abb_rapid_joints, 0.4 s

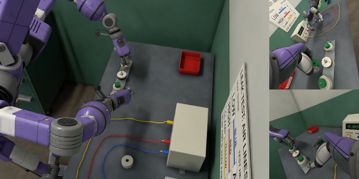R joints 127 21 -129 108 164 17 -1, 467 124 935, -24 73 -64, 95 32 0, 57, tips 15 11 124, 24 83 126, 6 83 125, -10 40 67. L joints -12 108 13 105 -52 30 117, 466 349 914, 13 11 -99, -52 85 2, 21, tips 16 -28 124, 25 -64 125, 6 -64 125, -10 -43 56. Torso joints 423. Base. Camera 590 -684 1937, -4 64 -77, 100 7 0
T_ROB_R: MoveAbsJ [127.1,21.4,-129.4,108.0,164.2,17.4,-1.0], vmax, fine, tool0;
T_ROB_R: g_MoveTo 57.5;
T_ROB_R: Set_thumb [14.9,10.6,124.5];
T_ROB_R: Set_index [23.8,82.9,125.6];
T_ROB_R: Set_middle [6.0,83.2,125.2];
T_ROB_R: Set_ring [-10.0,40.3,66.5];
T_ROB_L: MoveAbsJ [-11.5,108.0,12.5,104.9,-51.8,30.2,116.9], vmax, fine, tool0;
T_ROB_L: g_MoveTo 20.8;
T_ROB_L: Set_thumb [16.0,-28.3,124.0];
T_ROB_L: Set_index [24.5,-64.0,125.2];
T_ROB_L: Set_middle [6.1,-64.2,124.7];
T_ROB_L: Set_ring [-9.8,-42.9,55.7];
Set_torso [422.6];
Set_base [0.0,0.0,0.0];

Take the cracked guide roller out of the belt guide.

T_ROB_R: MoveAbsJ [129.6,9.8,-130.8,102.6,165.4,19.2,6.2], vmax, fine, tool0;
T_ROB_R: g_MoveTo 57.9;
T_ROB_R: Set_thumb [15.0,10.3,124.5];
T_ROB_R: Set_index [23.7,83.1,125.6];
T_ROB_R: Set_middle [6.0,83.6,125.3];
T_ROB_R: Set_ring [-10.0,40.3,66.6];
T_ROB_L: MoveAbsJ [-9.9,106.3,15.1,100.1,-60.4,38.8,90.4], vmax, fine, tool0;
T_ROB_L: g_MoveTo 6.2;
T_ROB_L: Set_thumb [18.3,-55.5,114.2];
T_ROB_L: Set_index [21.5,-49.0,120.3];
T_ROB_L: Set_middle [5.7,-52.3,119.8];
T_ROB_L: Set_ring [-9.8,-42.9,55.6];
Set_base [-0.1,0.1,0.0];
